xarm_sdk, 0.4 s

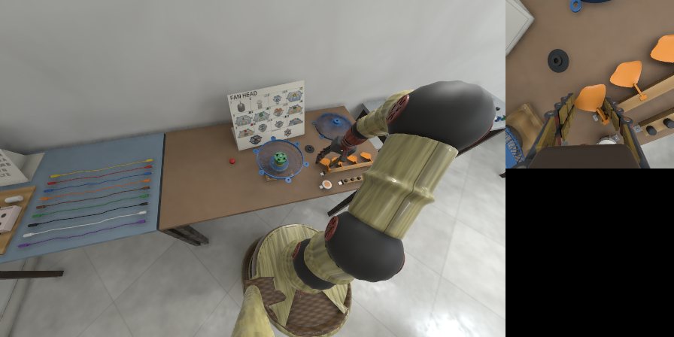R 469 -272 48, 13 14 -98, -46 -87 -18, 61. Base. Camera 43 178 792, 51 -8 -86, -15 -99 0
arm.set_servo_cartesian([469.0, -271.7, 48.1, -169.5, -2.7, -28.6])
arm.set_gripper_position(393)
base.move(0.0, 0.0, 0.0)

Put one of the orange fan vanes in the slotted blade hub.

arm.set_servo_cartesian([469.0, -272.4, 50.3, -169.4, -2.6, -28.6])
arm.set_gripper_position(334)
